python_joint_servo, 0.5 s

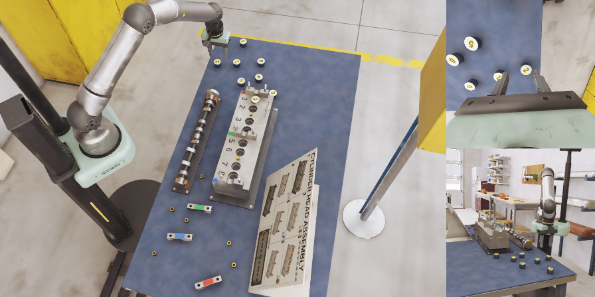R joints -5 46 7 81 -7 53 -27, 642 99 86, 0 0 -100, -65 76 0, 52. Torso joints 574. Base. Camera 64 -971 1347, 23 46 -86, 83 -55 -7
arm.servo_j([-0.084, 0.806, 0.126, 1.414, -0.117, 0.925, -0.464])
arm.gripper.move(0.052)
torso.move(0.574)
base.move(0.000, 0.000, 0.000)

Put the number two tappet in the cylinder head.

arm.servo_j([-0.122, 0.867, 0.120, 1.390, -0.125, 0.892, -0.429])
